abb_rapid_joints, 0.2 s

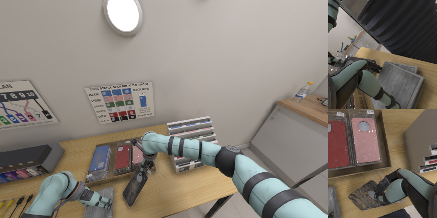R joints 72 6 -74 73 105 -97 145, 355 145 113, -58 44 -69, 55 -41 -72, 6, tips 12 29 104, 19 47 105, 5 47 105. L joints -17 31 12 116 112 -118 -43, 229 322 43, 0 -1 -100, -5 100 -1, 81, tips 12 11 103, 18 -91 103, 3 -90 105. Torso joints 327. Base. Head 6 32. Camera 107 12 675, 82 9 -57, 11 -99 0
T_ROB_R: MoveAbsJ [72.0,6.0,-73.9,73.2,105.0,-96.9,144.9], vmax, fine, tool0;
T_ROB_R: g_MoveTo 5.9;
T_ROB_R: Set_thumb [12.3,28.6,104.5];
T_ROB_R: Set_index [19.4,47.5,105.0];
T_ROB_R: Set_middle [5.0,46.8,105.0];
T_ROB_L: MoveAbsJ [-16.8,30.8,11.8,115.9,111.6,-118.4,-43.0], vmax, fine, tool0;
T_ROB_L: g_MoveTo 80.6;
T_ROB_L: Set_thumb [12.3,11.0,103.0];
T_ROB_L: Set_index [17.8,-90.6,103.5];
T_ROB_L: Set_middle [3.5,-90.2,105.2];
Set_torso [326.8];
Set_base [0.0,0.0,0.0];
Set_head [6.1,31.9];

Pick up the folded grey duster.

T_ROB_R: g_MoveTo 0.0;
T_ROB_R: Set_thumb [12.9,47.7,97.4];
T_ROB_R: Set_index [18.2,38.7,101.3];
T_ROB_R: Set_middle [4.6,37.4,100.2];
T_ROB_L: MoveAbsJ [-16.6,28.7,11.5,113.3,108.8,-117.8,-46.2], vmax, fine, tool0;
T_ROB_L: g_MoveTo 80.0;
T_ROB_L: Set_thumb [12.4,7.0,104.0];
T_ROB_L: Set_index [17.8,-86.5,105.6];
T_ROB_L: Set_middle [3.5,-85.2,105.2];
Set_head [6.1,32.1];
